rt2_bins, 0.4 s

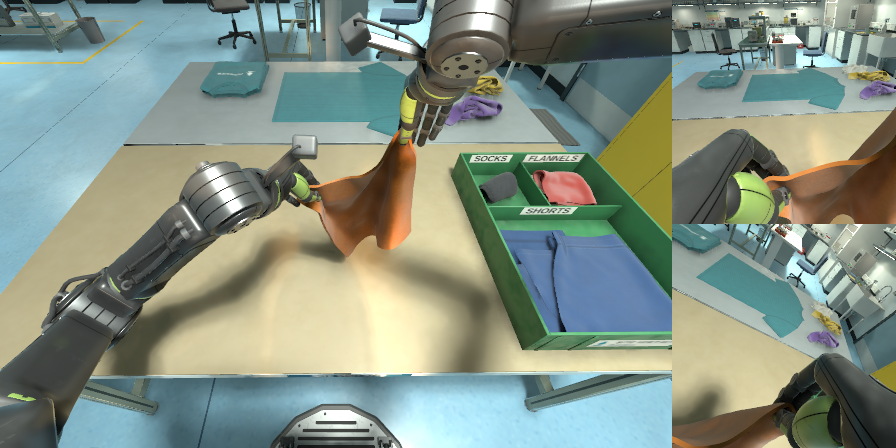R 501 -111 1177, 7 5 -100, 98 -21 5, 0, tips 16 48 121, 20 59 126, 4 54 124, -13 50 122, -27 53 109. L 467 32 1080, 22 -55 -81, -96 -26 -9, 0, tips 11 -49 121, 19 -56 125, 2 -57 125, -13 -51 122, -28 -54 109. Base. Head 0 50. Camera 101 0 1440, 64 0 -77, 0 -100 0

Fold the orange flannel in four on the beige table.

0 118 129 102 132 131 144 255 128 128 128 128 128 128 128 128 128 128 128 128 128 128 128 126 143 123 152 137 110 255 128 128 128 128 128 128 128 128 128 128 128 128 128 128 128 128 128 128 128 128
